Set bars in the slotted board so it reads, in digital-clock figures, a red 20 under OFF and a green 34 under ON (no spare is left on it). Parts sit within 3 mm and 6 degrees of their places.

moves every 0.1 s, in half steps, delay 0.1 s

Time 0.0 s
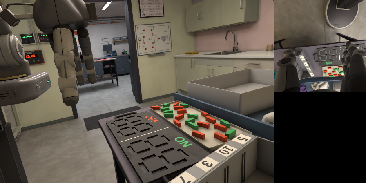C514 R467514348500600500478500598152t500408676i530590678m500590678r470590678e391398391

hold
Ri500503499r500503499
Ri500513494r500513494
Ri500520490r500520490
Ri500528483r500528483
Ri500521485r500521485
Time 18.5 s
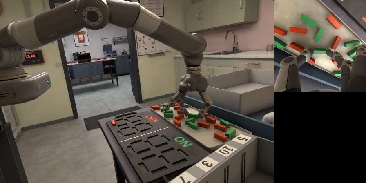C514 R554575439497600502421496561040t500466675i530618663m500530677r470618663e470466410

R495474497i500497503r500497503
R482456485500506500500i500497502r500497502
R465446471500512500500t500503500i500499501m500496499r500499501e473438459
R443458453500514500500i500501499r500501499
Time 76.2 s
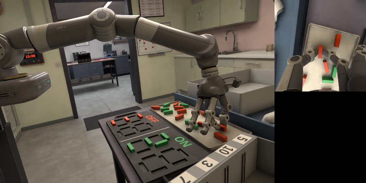C514 R569575408510597478414497449010t500482676i530619662m500515678r470621660e471475441

R500498500t500504499i500499501r500497503
R500486500i500501499
R498472500498498500500
R485458505498488500500r500498501
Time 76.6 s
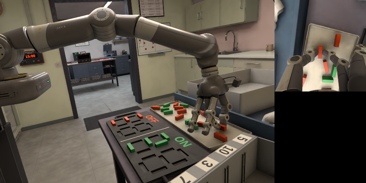C514 R569574408510597478414497449009t500482676i530614666m500515678r470616665e471474441

R468452513500476500500i500498501m500495498r500497502
R449460521500468500500i500497502r500497502
R434476527500464502500t500503499i500496502r500496502
R426490529500464502500i500497502r500497502
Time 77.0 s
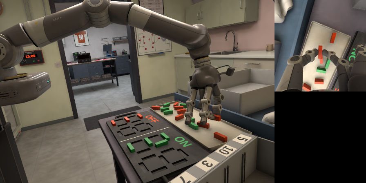C514 R563565410514597479423497436010t500482676i530613666m500515678r470613666e466458446

R423496529500464500500
R419500532500464502500
R419500532500462502500
R423500531500462502500
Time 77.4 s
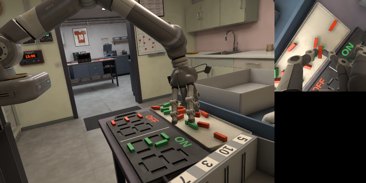C514 R546564417519597484445497417010t500482676i530610668m500515678r470610668e455439449

R423500531500464502500
R423500531500464502500
R423500529500464502500
R423500529500464502500
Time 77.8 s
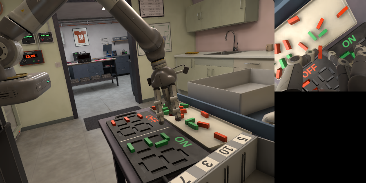C514 R529564425523597490471497404010t500482676i530610668m500515678r470610668e446425446

R424500529500464502500
R425500531500462502500
R423500531500462500500
R423500531500464500500
